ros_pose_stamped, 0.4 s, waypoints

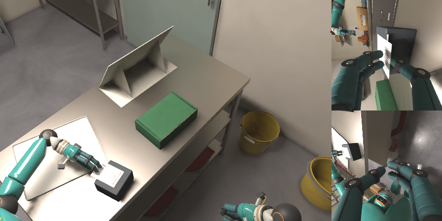R 495 -227 205, 9 57 -82, -12 -81 -58, 3, tips 0 -11 145, 12 10 146, -12 9 146. L 532 307 80, -10 -94 -31, 3 31 -95, 10, tips 0 13 145, 12 -15 146, -12 -12 147. Base. Camera 139 -153 1158, 57 22 -79, 36 -93 0
right_pose: {position: {x: 0.4951, y: -0.2274, z: 0.2047}, orientation: {x: -0.951, y: 0.071, z: -0.022, w: 0.301}}
right_gripper: {position: 0.0033}
right_thumb: {thumb_x: 0.0000, thumb_y: -0.0109, thumb_z: 0.1455}
right_index: {index_x: 0.0115, index_y: 0.0095, index_z: 0.1464}
right_middle: {middle_x: -0.0115, middle_y: 0.0093, middle_z: 0.1462}
left_pose: {position: {x: 0.5315, y: 0.3068, z: 0.0797}, orientation: {x: -0.042, y: -0.809, z: 0.585, w: 0.029}}
left_gripper: {position: 0.0095}
left_thumb: {thumb_x: 0.0000, thumb_y: 0.0129, thumb_z: 0.1454}
left_index: {index_x: 0.0115, index_y: -0.0150, index_z: 0.1462}
left_middle: {middle_x: -0.0115, middle_y: -0.0125, middle_z: 0.1467}
base: {forward: 0.0000, left: 0.0000, turn_left: 0.000}

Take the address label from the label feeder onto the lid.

right_pose: {position: {x: 0.4952, y: -0.2275, z: 0.2047}, orientation: {x: -0.951, y: 0.071, z: -0.022, w: 0.301}}
right_gripper: {position: 0.0029}
right_thumb: {thumb_x: 0.0000, thumb_y: -0.0115, thumb_z: 0.1455}
right_index: {index_x: 0.0115, index_y: 0.0097, index_z: 0.1463}
right_middle: {middle_x: -0.0115, middle_y: 0.0099, middle_z: 0.1462}
left_gripper: {position: 0.0000}
left_thumb: {thumb_x: 0.0000, thumb_y: 0.0055, thumb_z: 0.1454}
left_index: {index_x: 0.0115, index_y: -0.0091, index_z: 0.1462}
left_middle: {middle_x: -0.0115, middle_y: -0.0047, middle_z: 0.1467}
base: {forward: 0.0001, left: -0.0002, turn_left: 0.000}
